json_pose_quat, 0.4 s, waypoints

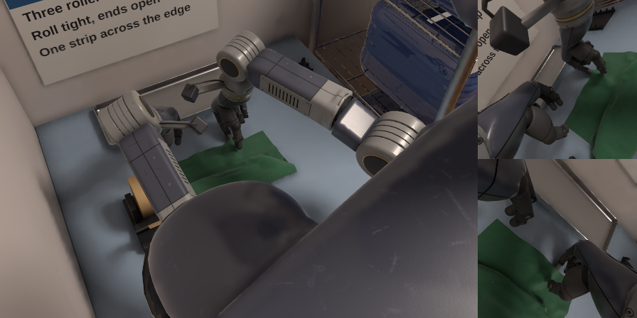R 561 1 872, -40 -2 -91, 91 5 -40, 12, tips 15 28 124, 15 65 125, 6 44 74, -10 41 66, -22 39 59. L 566 139 913, 0 0 -100, -85 53 0, 36, tips 15 -21 124, 24 -73 125, 6 -72 126, -10 -40 66, -21 -39 60. Base. Camera -54 265 1643, 57 -25 -78, -44 -90 -3
{"right": {"position": [0.561, 0.001, 0.872], "rotation": [0.141, -0.672, -0.711, 0.151], "gripper": 0.012, "thumb": [0.015, 0.028, 0.124], "index": [0.015, 0.065, 0.125], "middle": [0.006, 0.044, 0.074], "ring": [-0.010, 0.041, 0.066], "little": [-0.022, 0.039, 0.059]}, "left": {"position": [0.566, 0.139, 0.913], "rotation": [0.000, 0.487, -0.873, -0.002], "gripper": 0.036, "thumb": [0.015, -0.021, 0.124], "index": [0.024, -0.073, 0.125], "middle": [0.006, -0.072, 0.126], "ring": [-0.010, -0.040, 0.066], "little": [-0.021, -0.039, 0.060]}, "base": [0.000, 0.000, 0.000]}

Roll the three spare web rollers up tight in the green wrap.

{"right": {"position": [0.556, 0.001, 0.872], "rotation": [0.142, -0.672, -0.711, 0.151], "gripper": 0.011, "thumb": [0.015, 0.030, 0.124], "index": [0.015, 0.064, 0.125], "middle": [0.006, 0.044, 0.075], "little": [-0.021, 0.039, 0.060]}, "left": {"position": [0.566, 0.138, 0.914], "rotation": [0.001, 0.489, -0.872, -0.004], "gripper": 0.037, "ring": [-0.010, -0.040, 0.065]}, "base": [-0.001, 0.000, 0.000]}
